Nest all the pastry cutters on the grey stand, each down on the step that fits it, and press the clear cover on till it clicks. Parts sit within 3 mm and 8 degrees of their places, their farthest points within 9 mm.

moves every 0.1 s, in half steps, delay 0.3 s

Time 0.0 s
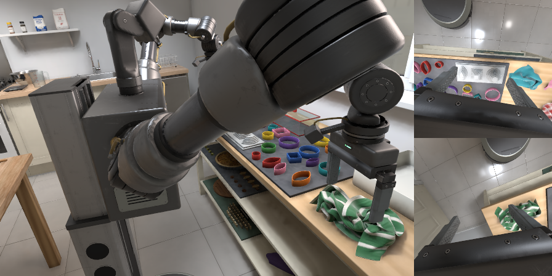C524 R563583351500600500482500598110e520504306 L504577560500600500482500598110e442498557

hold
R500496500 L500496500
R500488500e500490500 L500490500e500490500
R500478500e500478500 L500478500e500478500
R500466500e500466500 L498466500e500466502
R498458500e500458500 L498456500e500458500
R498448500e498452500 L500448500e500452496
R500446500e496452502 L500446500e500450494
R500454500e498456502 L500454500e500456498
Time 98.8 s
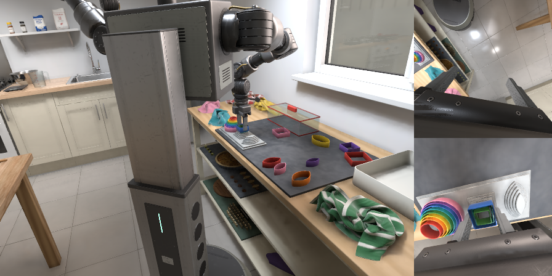C524 R537631564502600500535499406049e577527533 L388525598500600500408500539110e356445544

hold
R500500500498500500510
R500500500498500500505
hold
hold
R502496498
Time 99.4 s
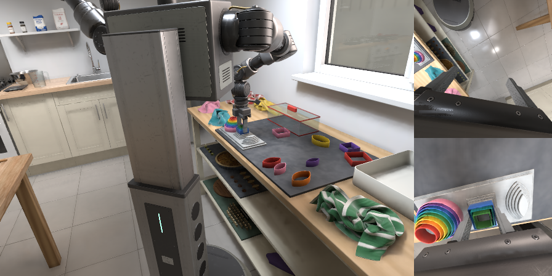C524 R537633564502600500535499406049e576529533 L388525598500600500408500539110e356445544

R502480498
R506462498
R522444490502502500500
R546436478502502498500
R576446463502504496500e568450465
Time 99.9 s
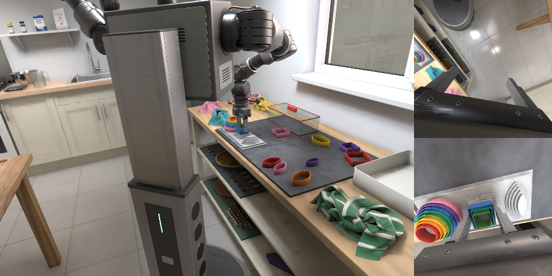C524 R538631564502600499535499406054e576528533 L388525598500600500408500539110e356445544

R594468453500504494518
R604488449500506494500
R603500447500506494500
R604508449502506492500
R604512449502506492500e563492435
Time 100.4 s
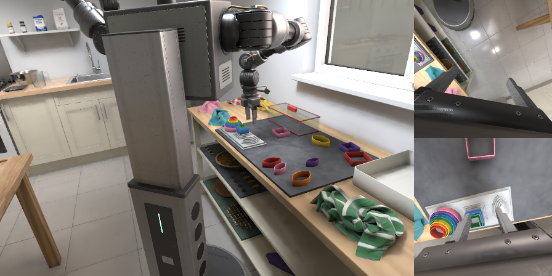C524 R551619558505600501532499405054e590518527 L388525598500600500408500539110e356445544

R604514449502506494500
R604512449502506494500
R604512449502506492500
R603514447502506492500
R604514449502506494500e541498426
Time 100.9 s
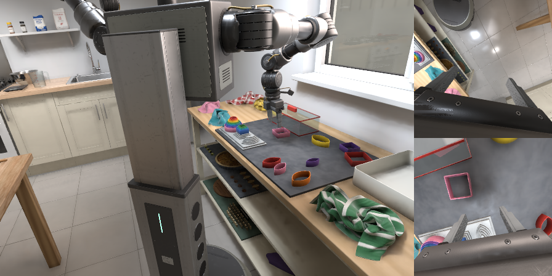C524 R577620545510599502527499404072e607516510 L388525598500600500408500539110e356446544

R604514449502506494500e535494430
R604512449502506492500e535506420
R604512449502506492500e531514418
R603512447502506492500e527512418
R604514449502504492500e519506432
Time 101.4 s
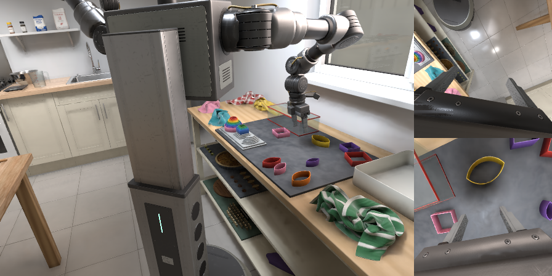C524 R604624532516599503522499402072e619515491 L388525598500600500408500539110e356445544

R604516449502504494500
R602516449502506494500
R598518453502506494500
R586520457502506494500e506516456
R564522467502504494500e502520472
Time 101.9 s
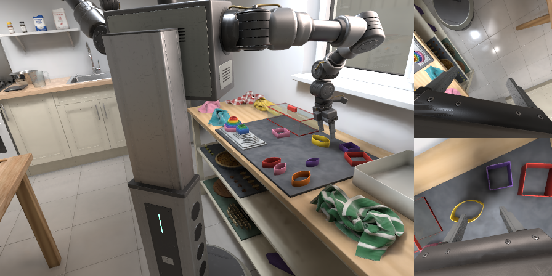C524 R630627519522597503518499402072e625518472 L388525598500600500408500539110e356445544

R540520480
R518512492
hold
hold
hold
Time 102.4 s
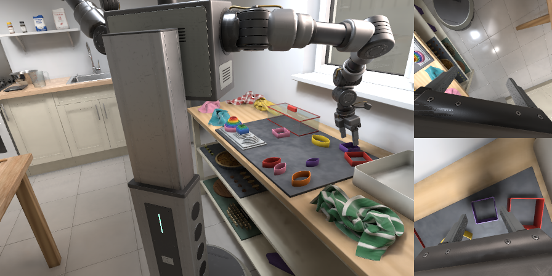C524 R649632509526596504514500401072e627521463 L388525598500600500408500539110e356445544

hold
R500518500500500498500
R498534500
R498540500
R500534502
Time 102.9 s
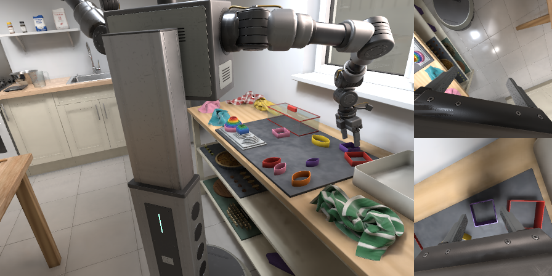C524 R650633509527596504514500401072e627522463 L388525598500600500408500539110e356445544

R500520500
hold
hold
R500500500500500500483
hold
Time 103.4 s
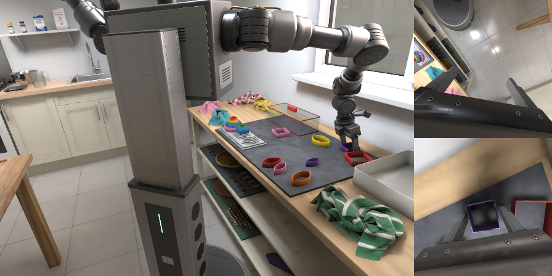C524 R650641509527596504514500401072e625527466 L388525598500600500408500539110e356445544

hold
hold
R500500500500500500494
hold
R500498500
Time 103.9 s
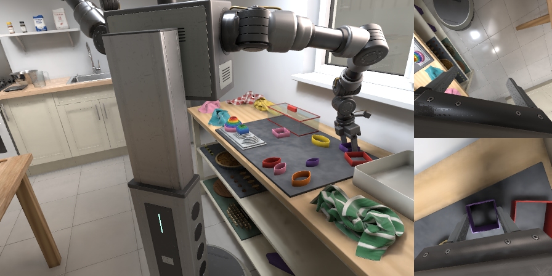C524 R650641509527596504514500401059e625527466 L388525598500600500408500539110e356445544

R498488500
R494474502
R476456510
R452444522500498500500
R428446537500496500500
R410458545500496500500
R400472549498494500500e492490552
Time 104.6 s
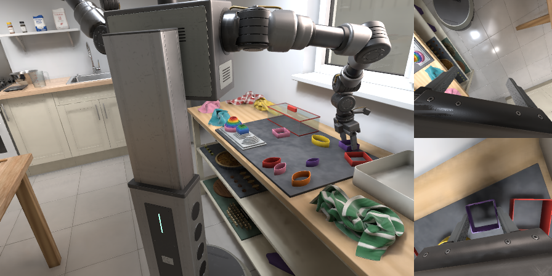C524 R648636510527596504514500401059e626524465 L388525598500600500408500539110e356445544

R400480551498494500500e487494568
R400484551500494500500e481500574
R396488551500494500500e477504578
R396488551
R396488551500496500500
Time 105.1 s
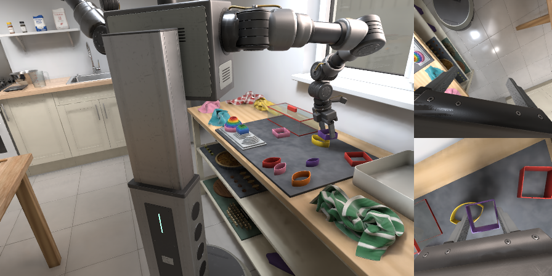C524 R626626521528596505518500402059e625520473 L388525598500600500408500539110e356445544

R396488551500494502500
R396490551498494502500
R398490551498494500500e441506595
R396490551500494500500e431490601
R396488551500494500500e425480599
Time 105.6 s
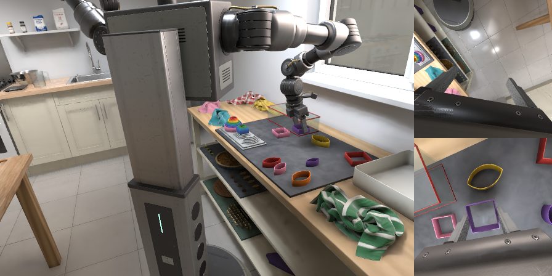C524 R600623534527596507523500403059e617522494 L388525598500600500408500539110e356445544

R396488551500494500500e419482593
R398488549500494500500e409478589
R398490549500496500500e411482579
R398490551500496500500e409490569
R398492551500494502500e399484565
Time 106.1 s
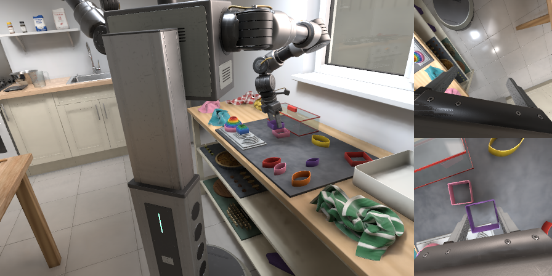C524 R574621547527596508528500404059e599520518 L388525598500600500408500539110e356445544

R404494547500494500500e405484555
R412500543500494500500e412496543
R432506533
R458512520
R482510510
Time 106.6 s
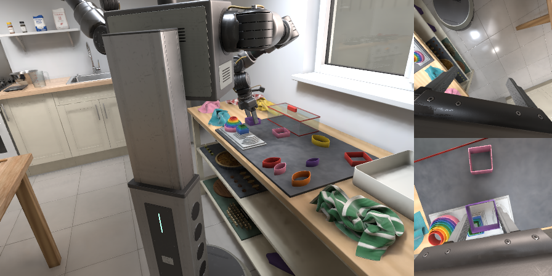C524 R548618559526596508532500405059e575516536 L388525598500600500408500539110e356445544

R496504502
hold
hold
hold
R500516500500498500500
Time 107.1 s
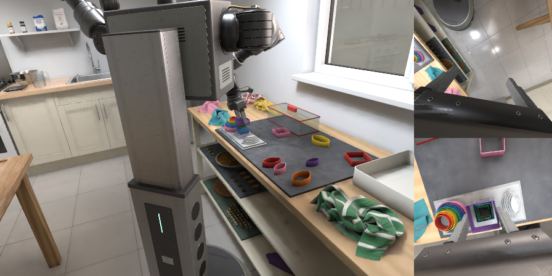C524 R538620564526596509533500406059e565518540 L388525598500600500408500539110e356445544

R502534500
R502542500
R500540500
R500538500
R500536498
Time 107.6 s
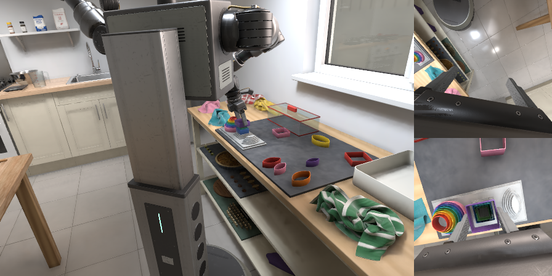C524 R538623564526596509534500406059e565520540 L388525598500600500408500539110e356445544

R500528500
R500520500
R500510500
hold
hold
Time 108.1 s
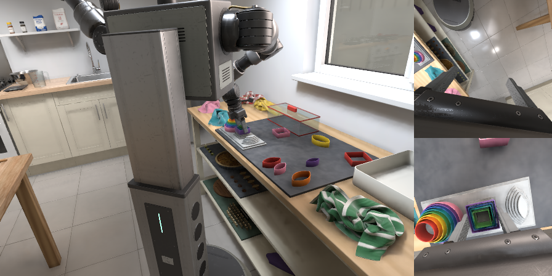C524 R538633564526596509534500406059e563528539 L388525598500600500408500539110e356445544

R500500498500500500510
R500500500500500500505
hold
hold
hold
hold
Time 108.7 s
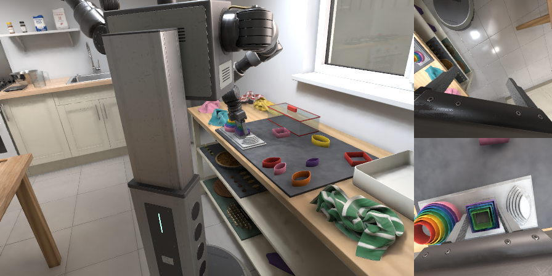C524 R538634564526596509534500406068e563529539 L388525598500600500408500539110e356445544

R500496498
R502480498
R508460500
R530444502500502504500
R556440499498506510500e570442481
R588452499496508514500
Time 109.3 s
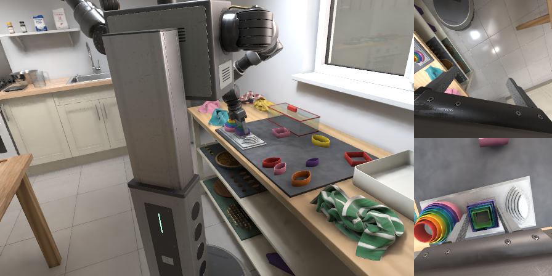C524 R538632564526596509534500406064e563528539 L388525598500600500408500539110e356445544

R604472501494508516518
R612490501494510518500
R614500501496510518500
R612510501496510518500
R608520501496510518500
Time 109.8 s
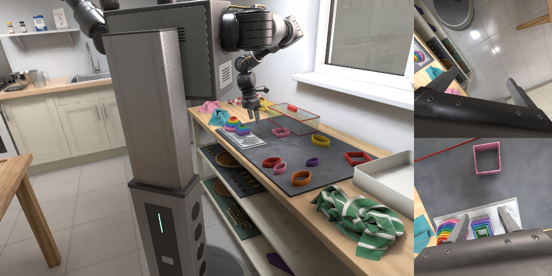C524 R557621564517598505529500404064e581516533 L388525598500600500408500539110e356445544

R596536501496510516500
R580550501496508512500
R550552502e500530492
R522542500500502502500
R504524500
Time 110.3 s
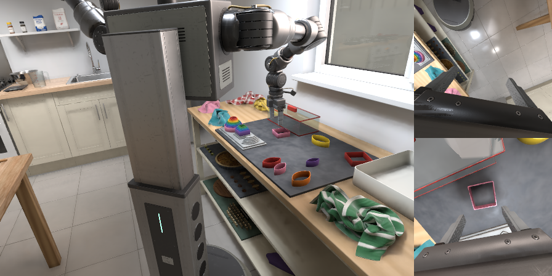C524 R583626565502600501520500402082e599518519 L388525598500600500408500539110e356445544

hold
hold
hold
hold
R502516502
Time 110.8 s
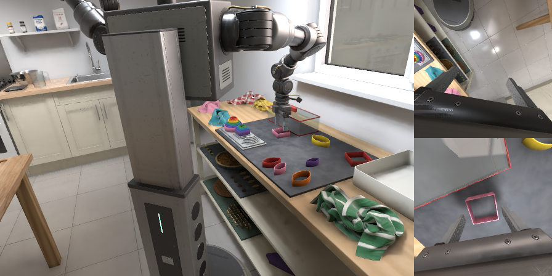C524 R588633565500600500519500402082e598524518 L388525598500600500408500539110e356445544

R502534502
R500542500500500502500
R500536498
R500520500
hold
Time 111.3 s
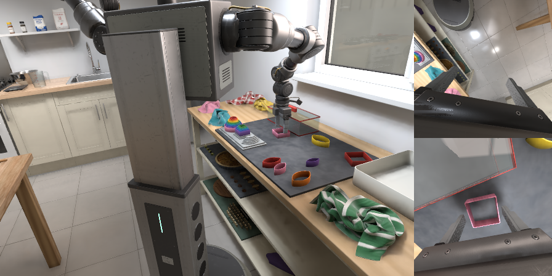C524 R588637565500600500519500402082e597526519 L388525598500600500408500539110e356445544

hold
R500500498500500500482
hold
hold
hold
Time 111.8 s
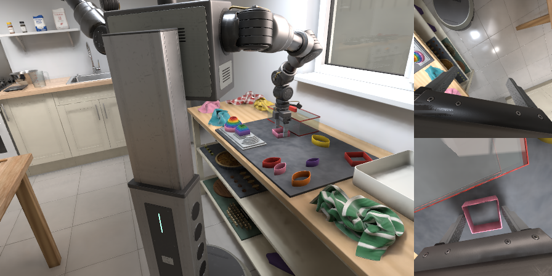C524 R588641565499600500519500402082e596530519 L388525598500600500408500539110e356445544

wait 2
R500498500500500500494
R498488500
R492476500
R470460500500498500500
R444452499500496500500
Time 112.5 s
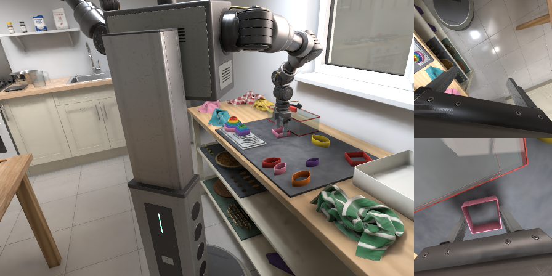C524 R588641565499600500519500402068e596530519 L388525598500600500408500539110e356445544

R422446499500492500500
R408450499498492500500e482462522
R398452499498490500500
R396456497498490500500
R394460499500490500500
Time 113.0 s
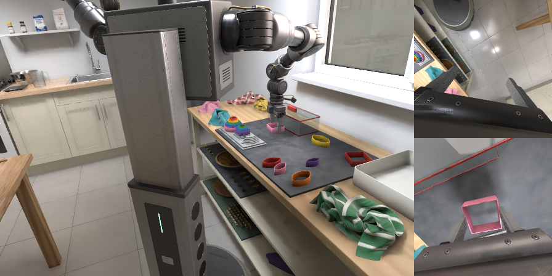C524 R578632565500600501522501402068e597524520 L388525598500600500408500539110e356445544

R396464499500492500500
R402472497500492500500
R410482497500492500500
R434498499500494500500e460500524
R460512500e468508518
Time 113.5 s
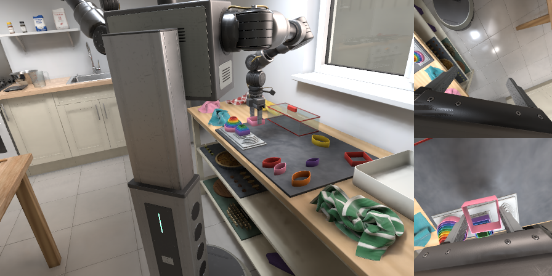C524 R552621564500600500529500404068e588517528 L388525598500600500408500539110e356445544

R482512500500498502500
hold
hold
hold
hold
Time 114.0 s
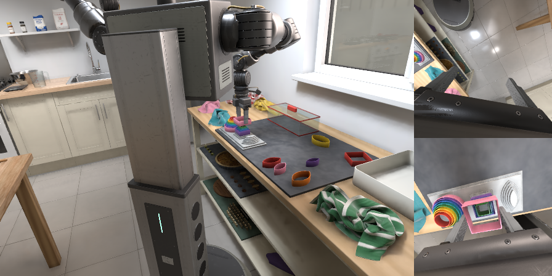C524 R537620564500600500534500406068e579518534 L387525598500600500408500539110e356445544

R502518500
R502538498
R502548498
R500546498
R500542500
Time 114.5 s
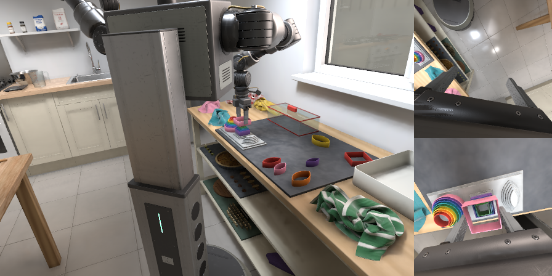C524 R538621564499600500534500406068e579519533 L388525598500600500408500539110e356445544

R498538500
R500532500
R500524500
R500514500
hold
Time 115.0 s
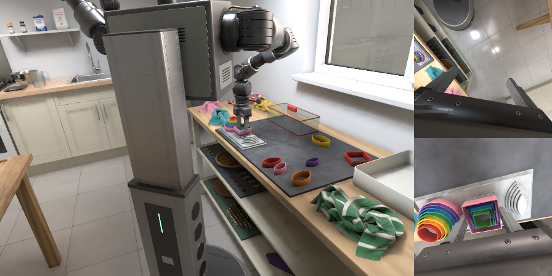C524 R538633564499600500534500406068e577527533 L388525598500600500408500539110e356445544

hold
R500500500500498500510
R500500500500500500505
R500500500500500500500
hold
R502488498
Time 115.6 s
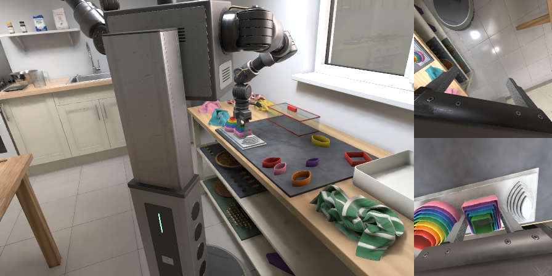C524 R538636564499600500534500406068e576530533 L388525598500600500408500539110e356445544

R502470498
R508448494e518458500
R522428484500502500500e536440492
R544426468500506500500
R568442449500508500500
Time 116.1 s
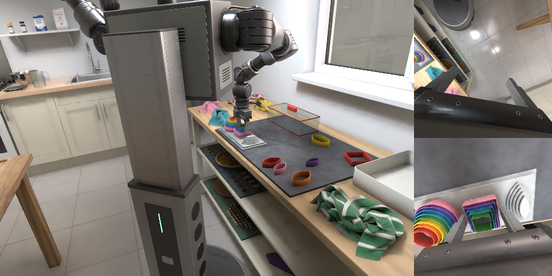C524 R538633564499600500534500406073e577528533 L388525598500600500408500539110e356445544

R583464437498510500518
R591484433498510500500
R593498431498510500500
R593506431500510500500e573494423
R593510431500512500500e569492419
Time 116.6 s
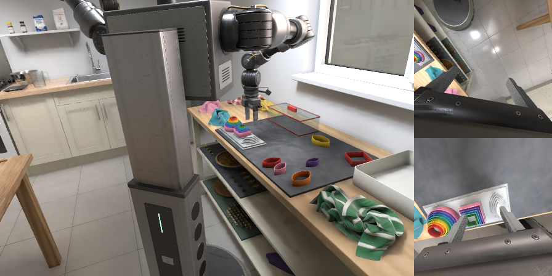C524 R550618555500600500529501404073e592516525 L388525598500600500408500539110e356445544

R591512431500512500500
R591514429500510500500
R593514431500510500500
R593514431498510500500
R591512431498510500500
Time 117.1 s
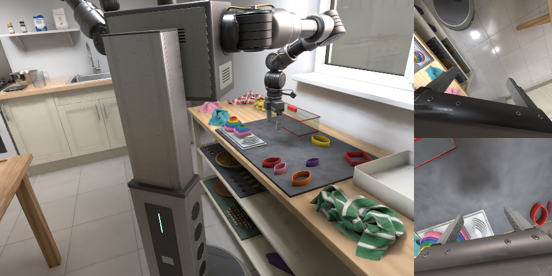C524 R574619537500600500520500402091e612514505 L388525598500600500408500539110e356446544

R591512431500512498500e537508396
R591512431500512498500e529510400
R593512431500512498500e523502404
R591514431500510500500
R593514431500510500500
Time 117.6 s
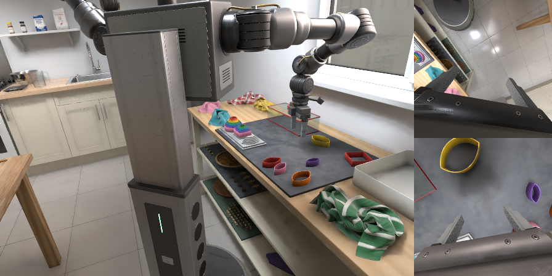C524 R597623520500600500511500401091e624515480 L388525598500600500408500539110e356446544

R593514431500510500500e507506416
R591514433500510500500e503506428
R591516431500512498500e501504440
R587516435500510498500e500504454
R583520437500510500500
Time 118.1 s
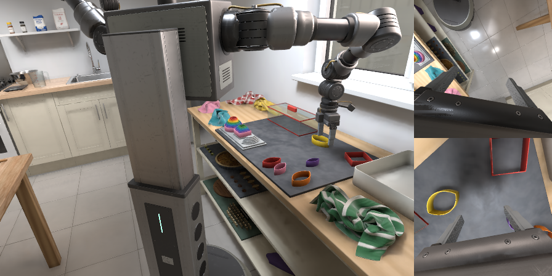C524 R621626503500600500502500400091e628516457 L388525598500600500408500539110e356445544

R570520449500508500500
R548522466500506498500
R524516484
R508508492
hold
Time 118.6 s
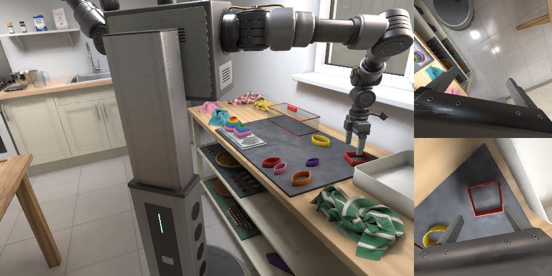C524 R642631486500600500493500400091e628518445 L388525598500600500408500539110e356445544

R500500500
hold
R500502502
R500518500500502502500
R498534500
R498540498
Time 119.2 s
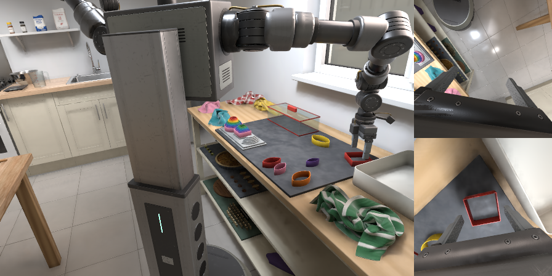C524 R645633484501600500492500400091e628519445 L388525598500600500408500539110e356445544

R500534500
R500520500
R498508500
hold
R500500500500500500482
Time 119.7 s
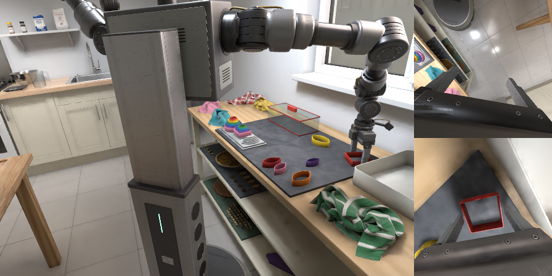C524 R645640484500600500491500400091e627523449 L388525598500600500408500539110e356445544

hold
hold
hold
R500498500
R496488502500500500494
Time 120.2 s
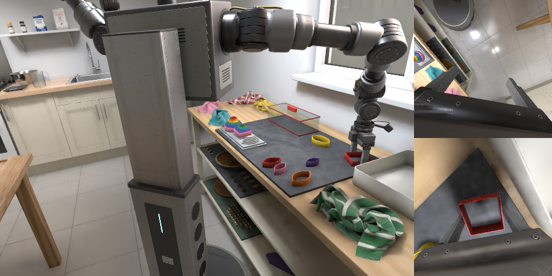C524 R645641484500600500491500400077e627524449 L388525598500600500408500539110e356445544

R490476508500498500500
R466466526500496500500
R440462545500494500500
R419466561500490500500
R409472567500490500500e500492538
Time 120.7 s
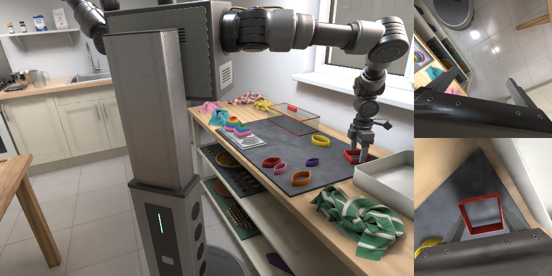C524 R644638485500600500492500400077e627522448 L388525598500600500408500539110e356445544

R405478571500488500500e500492552
R403482571500488500500e497500568
R405484571500488502500e495502570
R405482573500490502500
R405484571500490500500
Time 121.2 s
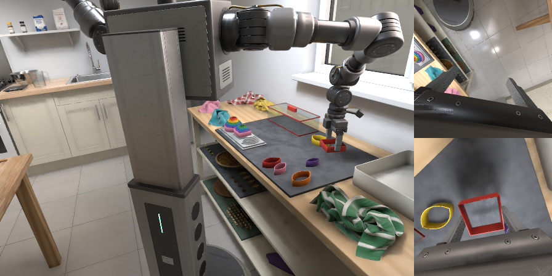C524 R623631501500600500500500400077e628519455 L388525598500600500408500539110e356445544

R403484571500490500500
R403484571500488502500
R405484571500488502500e467500598
R405484571500488500500
R405484571500488500500
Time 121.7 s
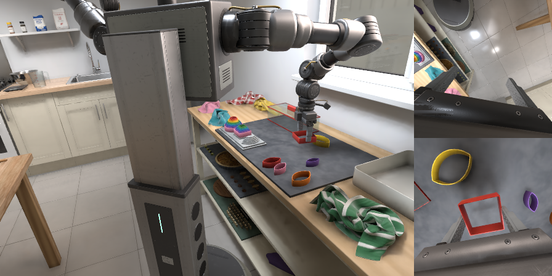C524 R598627519500600500509500400077e625521475 L388525598500600500408500539110e356446544

R403484571500490500500
R405484571500490500500
R405484571500488500500
R405484571500488500500e427496591
R405486571500490500500e421496587
